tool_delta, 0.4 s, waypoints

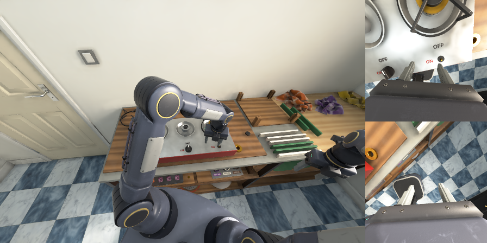R 520 522 177, 0 100 0, 88 0 -48, 64. L 165 581 362, 0 100 0, 97 0 -23, 60. Base. Head 19 48. Camera 1546, 0 75 66, 100 0 0

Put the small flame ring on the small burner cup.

R500500500 L561650519500500548500 B500500500 E499500
